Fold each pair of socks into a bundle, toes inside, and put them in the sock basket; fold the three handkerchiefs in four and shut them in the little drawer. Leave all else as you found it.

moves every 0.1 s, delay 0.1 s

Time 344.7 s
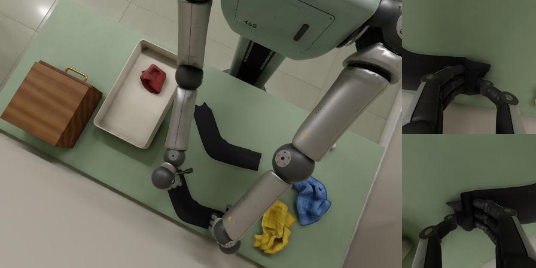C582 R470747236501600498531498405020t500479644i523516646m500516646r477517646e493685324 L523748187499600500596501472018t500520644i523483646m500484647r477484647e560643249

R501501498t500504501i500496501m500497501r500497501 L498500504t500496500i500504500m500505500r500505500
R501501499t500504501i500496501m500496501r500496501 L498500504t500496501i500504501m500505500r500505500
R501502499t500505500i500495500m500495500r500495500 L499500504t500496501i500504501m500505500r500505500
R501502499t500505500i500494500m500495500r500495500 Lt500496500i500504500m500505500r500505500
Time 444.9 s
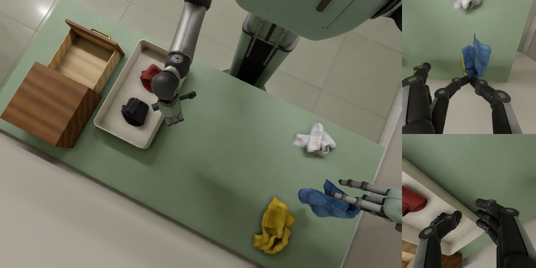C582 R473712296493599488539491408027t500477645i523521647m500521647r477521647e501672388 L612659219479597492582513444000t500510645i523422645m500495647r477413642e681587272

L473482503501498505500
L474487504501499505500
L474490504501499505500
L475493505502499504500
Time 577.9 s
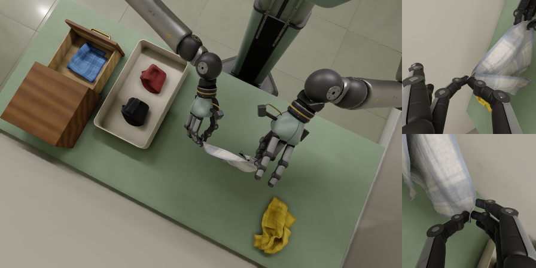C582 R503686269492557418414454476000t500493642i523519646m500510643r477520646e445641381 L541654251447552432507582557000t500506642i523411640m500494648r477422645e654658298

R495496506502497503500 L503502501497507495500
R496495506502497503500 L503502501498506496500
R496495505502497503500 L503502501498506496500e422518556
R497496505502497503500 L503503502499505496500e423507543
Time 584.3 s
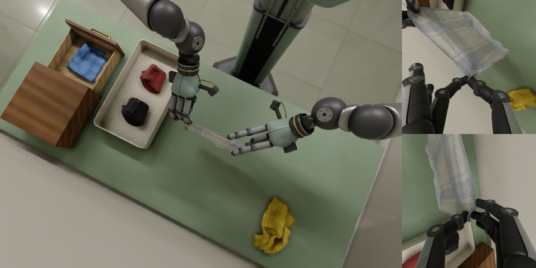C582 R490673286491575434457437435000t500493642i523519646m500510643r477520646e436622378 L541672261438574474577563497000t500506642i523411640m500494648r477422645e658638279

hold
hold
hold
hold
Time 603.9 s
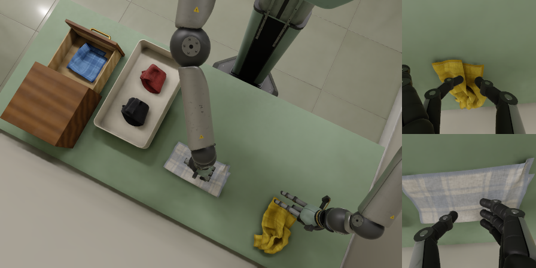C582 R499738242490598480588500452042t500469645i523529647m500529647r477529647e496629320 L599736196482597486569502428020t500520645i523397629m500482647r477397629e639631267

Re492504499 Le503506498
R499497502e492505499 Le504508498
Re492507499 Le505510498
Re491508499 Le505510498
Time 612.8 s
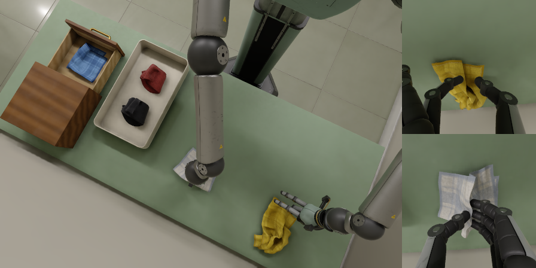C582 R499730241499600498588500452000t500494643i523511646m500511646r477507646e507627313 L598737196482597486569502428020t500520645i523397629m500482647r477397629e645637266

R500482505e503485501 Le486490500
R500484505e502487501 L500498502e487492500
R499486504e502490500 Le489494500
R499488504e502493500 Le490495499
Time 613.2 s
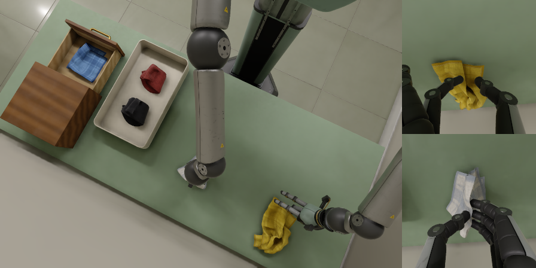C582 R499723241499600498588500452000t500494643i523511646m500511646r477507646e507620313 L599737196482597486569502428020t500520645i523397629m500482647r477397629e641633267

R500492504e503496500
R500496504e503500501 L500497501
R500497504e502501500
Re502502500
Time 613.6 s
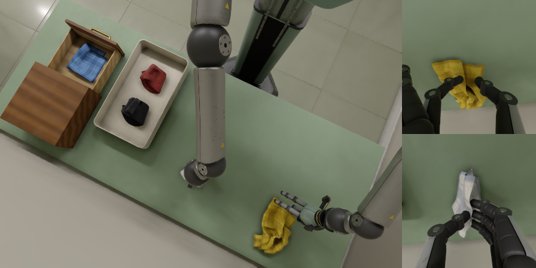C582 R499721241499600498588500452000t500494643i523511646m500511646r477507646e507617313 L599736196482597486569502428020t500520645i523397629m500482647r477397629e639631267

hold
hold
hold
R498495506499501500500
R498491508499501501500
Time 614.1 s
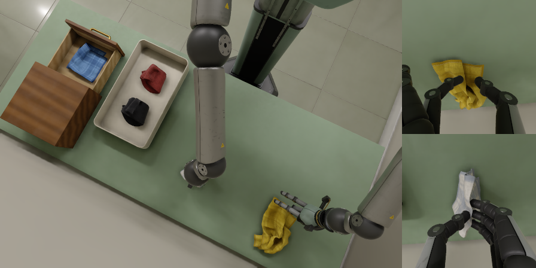C582 R499721241499600498588500452000t500494643i523511646m500511646r477507646e507617313 L599736196482597486569502428020t500520645i523397629m500482647r477397629e639631267

R497486510499501501500
R497483511498501501500
R496480511497502501500
R497479511497502501500
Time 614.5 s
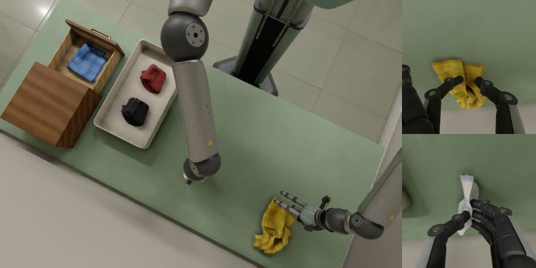C582 R498715243497600495587500451000t500494643i523511646m500511646r477507646e494609313 L598736196482597486569502428020t500520645i523397629m500482647r477397629e639631266

R498480511498502501500
R498482510498502500500
R498486508498501500500 L500499502
R498490505
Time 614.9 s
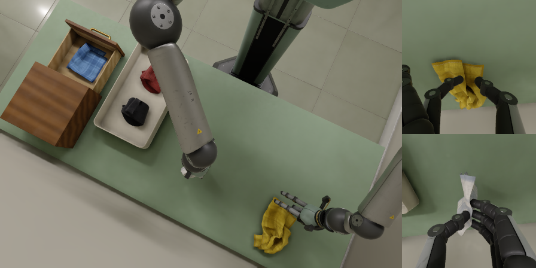C582 R496707247496600491585499448000t500494643i523511646m500511646r477507646e481601316 L599736196482597486569502428020t500520645i523397629m500482647r477397629e639631267

R499494504500500500500
hold
hold
hold
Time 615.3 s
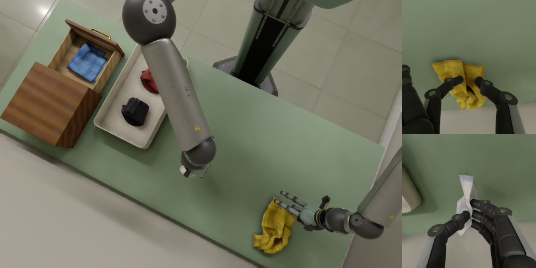C582 R496705247495599491585499448000t500494643i523511646m500511646r477507646e478599317 L598736196482597486569502428020t500520645i523397629m500482647r477397629e639631267

hold
hold
R499500503
hold
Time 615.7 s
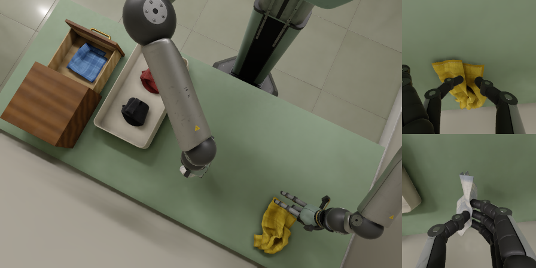C582 R496705247496599491585499448000t500494643i523511646m500511646r477507646e479599317 L598736196482597486569502428020t500520645i523397629m500482647r477397629e639631267

hold
hold
hold
hold
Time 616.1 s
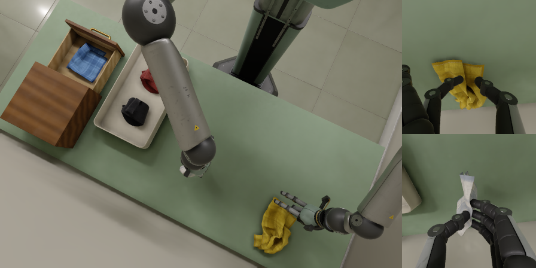C582 R496705248496599491585499448000t500494643i523511646m500511646r477507646e478599317 L598736196482597486569502428020t500520645i523397629m500482647r477397629e639631267

hold
hold
R497497508500502500500 Lt500501500m500499500
R495495515500503500500 L500499502
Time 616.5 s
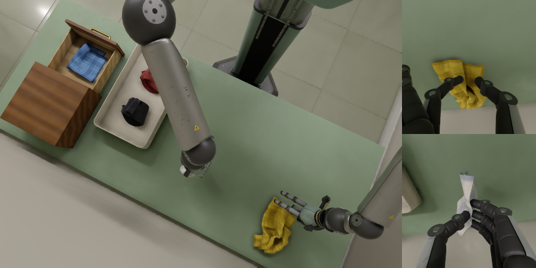C582 R496705248495599491585499448000t500494643i523511646m500511646r477507646e478599317 L599736196482597486569502428020t500520645i523397629m500482647r477397629e639631267

R492493521499504500500 L500499502
R490492526500505500500
R488492530500506500500 L500499502
R488492531500506500500 L500500502
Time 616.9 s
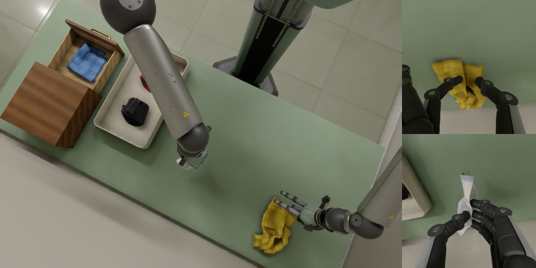C582 R492702257494599491581499442000t500494643i523511646m500511646r477507646e469596322 L599737196482597486569502428022t500521645i523397629m500481647r477397629e639631267

R487491531500506500500 L500500502
R487491532500506500500e477492518 L500500501
R487491532501506500500e480491517 L500500501
R486492532501506500500 L500500502
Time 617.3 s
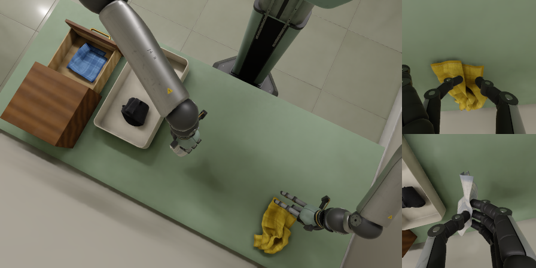C582 R487699271493599491576499435000t500494643i523511646m500511646r477507646e457593331 L599737196482597486569502428022t500521645i523397629m500481647r477397629e638631266

R486493531500506500500 L501500502
R486493531500507500500
R485493531501507500500 L500499502
R485493531501506500500 L501500501
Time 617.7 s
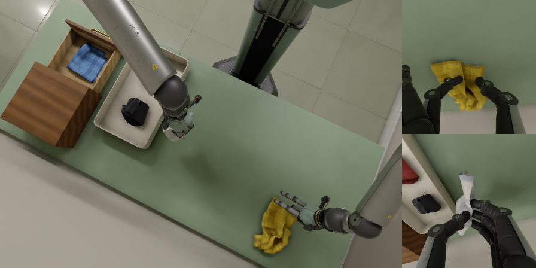C582 R481696284492599492569500428000t500494643i523511646m500511646r477507646e448590340 L599738196482597486569502428022t500521645i523397629m500481647r477397629e638631266

R485493530500506500500
R485494530500506500500 L500499502
R484495530500506500500e485495525 L500500502
R484495529500506500500e487495524
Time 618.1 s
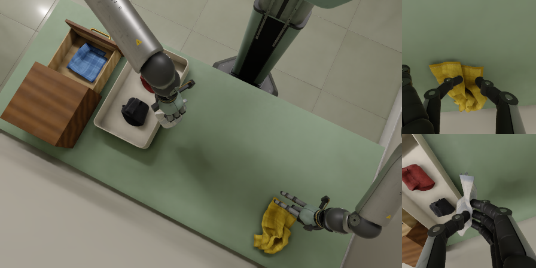C582 R474693297492599493562500422000t500494643i523511646m500511646r477507646e440589352 L599739196482597486569502428022t500521645i523397629m500481647r477397629e637632266

R484496529501506500500e488498524 L500500501
R484497530501507500500e489499525 L500500501
R484497529500507500500 L500500502
R483497529499508500500 L500500502
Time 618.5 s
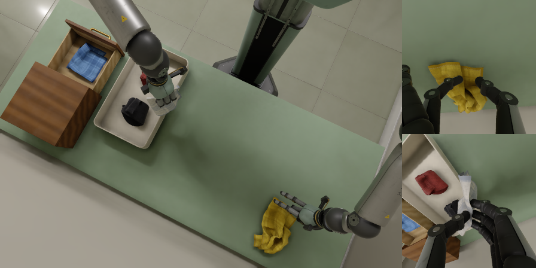C582 R467692309491599494554500416000t500494643i523511646m500511646r477507646e434587364 L599739195482597486569502428022t500521645i523397629m500481647r477397629e636632266

R483497529498508500500
R483498529498508500500 L500500501
R482498529498508500500 L501500501
R482498529498509500500 L500500501
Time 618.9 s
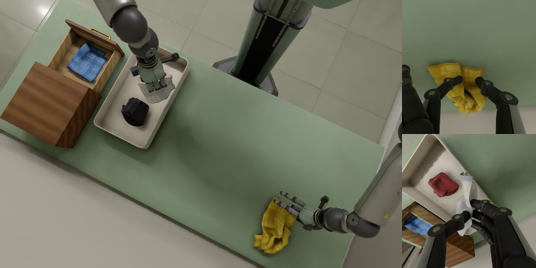C582 R459691322490599492543497410000t500494643i523511646m500511646r477507646e429588380 L599740195482597486569502428022t500521645i523397629m500481647r477397629e636632266

R482498528498509500500e497499535
R482498529498509500500 L501500501
R482498528498508500500
R481498529498508500500 L501500501
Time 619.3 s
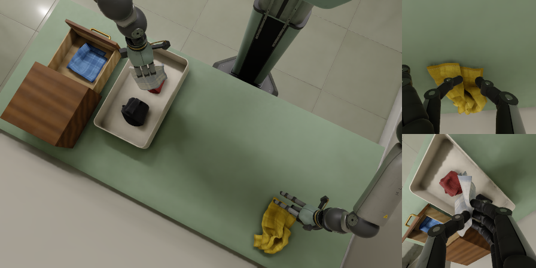C582 R451690334489599491530494405000t500494642i523511646m500511646r477507646e428589398 L599740195482597486569502428022t500521645i523397629m500481647r477397629e635633266

R481498528498509500500 L501500501
R481498527498509500500 L501501501500499500500
R481498527499508500500
R481499528499508500500
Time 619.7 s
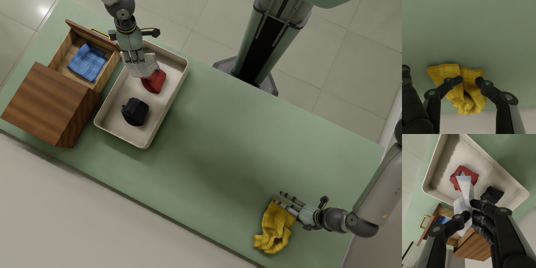C582 R442690346488599489518491402000t500494642i523511646m500511646r477507646e430592417 L599741195482597486570502428022t500521645i523397629m500481647r477397629e634633266

R481499527498509500500 L501500501
R480499528498509501500 L501501501
R480498527498508501500
R480499526498508500500 L500500501
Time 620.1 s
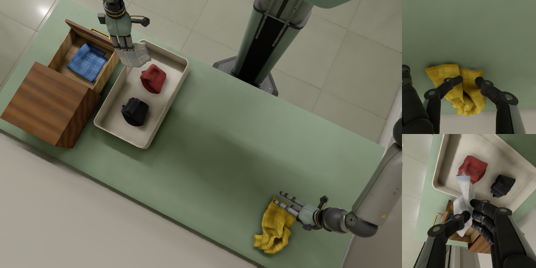C582 R433690358487598488505488401000t500494642i523511646m500511646r477507646e437595434 L600742195483597486570502429022t500521645i523397629m500481647r477397629e634633266

R479499526498509500500 L501501501
R480499526498509500500 L501501501
R479499526498509500500
R479499525498508500500e516507520 L501500501
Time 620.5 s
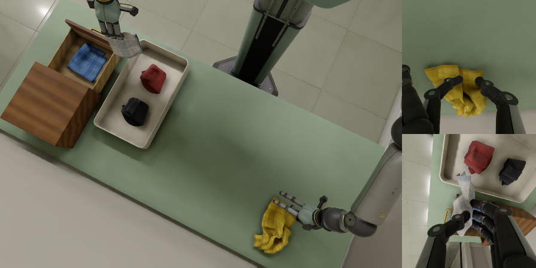C582 R424690369485598486492485401000t500494642i523511646m500511646r477507646e445598447 L600742195483597486570502428022t500521645i523397629m500481647r477397629e633634266

R479499525498508500500 L502501500
R479500524497508499500
R478501524497508498500 L501501501
R477501524497508498500
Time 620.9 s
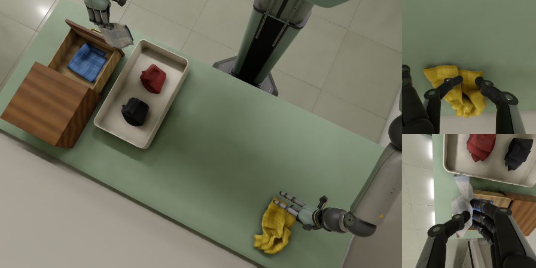C582 R414690380485598484479481404000t500494642i523511646m500511646r477507646e452600456 L600743195483597486570502429022t500521645i523397629m500481647r477397629e631633266

R478502525497508498500e509505508 L501500501
R477502524497508498500e506504505 L501500501
R477503523497507498500e503503502 L501501501
R477504523497507498500e502503501
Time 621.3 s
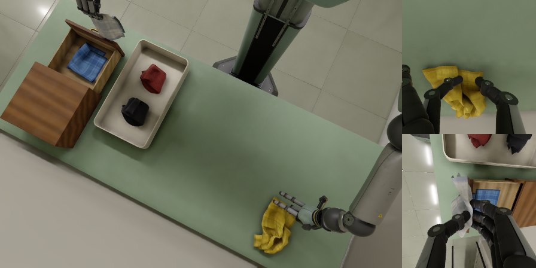C582 R403691390487597482467478408000t500494642i523511646m500511646r477507646e456601460 L600743195483597486570502429022t500521645i523397629m500481647r477397629e630634266

R479504521498507498500 L501500501
R481503520498507498500 L502500501
R485502516498505499500 L501501501
R489501512499504499500
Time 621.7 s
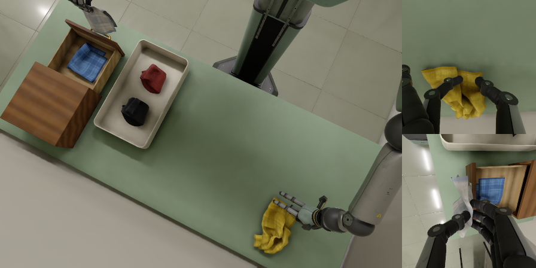C582 R394693399488597479457476413000t500494642i523511646m500511646r477507646e457602460 L600744195483597486570502429022t500521645i523397629m500481647r477397629e629634266

R495500506
hold
hold
hold
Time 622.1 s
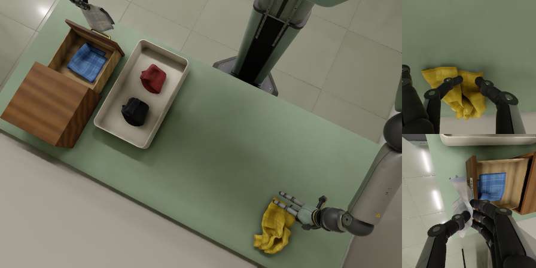C582 R391694401489597479455476414000t500494642i523511646m500511646r477507646e456602459 L600744195483597486570502429022t500521645i523397629m500481647r477397629e628634266

L502499501
hold
R502499499499500500500 L502500501
R503498499
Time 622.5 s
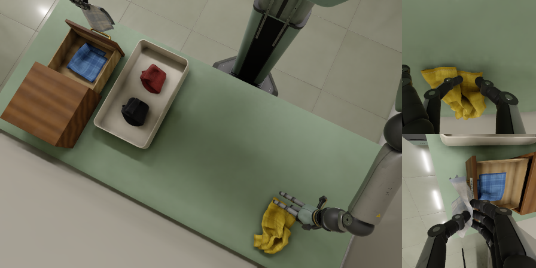C582 R392693401489597479455476414000t500494642i523511646m500511646r477507646e456602459 L600744195483597486570502429022t500521645i523397629m500481647r477397629e628634266

hold
hold
hold
hold
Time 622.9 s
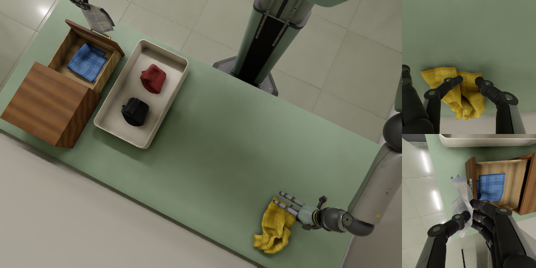C582 R392693401489597478455475414000t500494642i523511646m500511646r477507646e456602460 L600744195483597486570502429022t500521645i523397629m500481647r477397629e628634266

hold
hold
hold
L502499501
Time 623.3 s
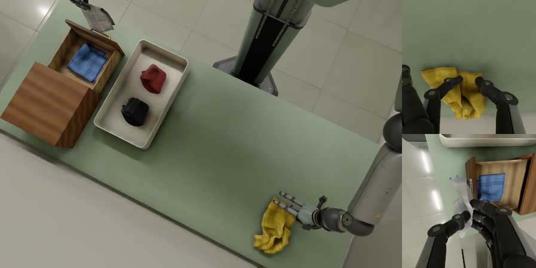C582 R392693401489597478455475414000t500494642i523511646m500511646r477507646e456602460 L600744195483597486570502429022t500521645i523397629m500481647r477397629e628634266

hold
hold
R499501497
R497503494
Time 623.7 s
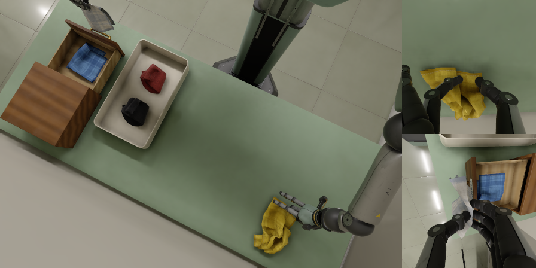C582 R392693401489597478455475414000t500494642i523511646m500511646r477507646e456602460 L600744195483597486570502429022t500521645i523397629m500481647r477397629e628634266

R495504491
R493506489
R492507486
R493508486e486500485
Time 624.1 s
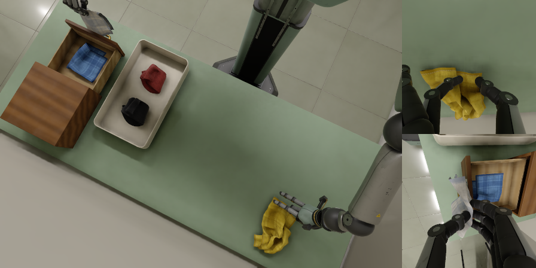C582 R389696396489597478455475414000t500494642i523511646m500511646r477507646e452601456 L600744195483597486570502429022t500521645i523397629m500481647r477397629e628634266

R493509486e486501484 L501499501
R492509486
R492508486
R493509487e484490480
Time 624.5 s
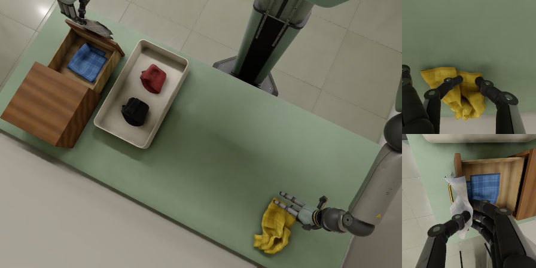C582 R385701390489597478455475414000t500494642i523511646m500511646r477507646e447601449 L600744194483597486570502429022t500521645i523397629m500481647r477397629e628634266

R493510487e485489479
R494511487e485491478
R494511487
R494511487500500501500
